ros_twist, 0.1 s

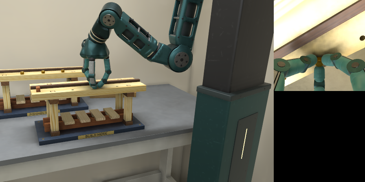R 259 252 183, -1 -2 -100, -97 -25 2, 10, tips 0 -13 152, 12 7 152, -11 7 152. Base. Camera -501 714 425, 73 -63 -28, -64 -77 5

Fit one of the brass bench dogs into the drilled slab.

twist: {linear: {x: 0.000, y: 0.000, z: 0.000}, angular: {x: 0.00, y: 0.00, z: 0.00}}
gripper: {position: 0.015}
thumb: {thumb_x: 0.000, thumb_y: -0.026, thumb_z: 0.003}
index: {index_x: 0.021, index_y: 0.016, index_z: 0.006}
middle: {middle_x: -0.020, middle_y: 0.016, middle_z: 0.005}
cmd_vel: {linear: {x: 0.000, y: 0.000}, angular: {z: 0.00}}
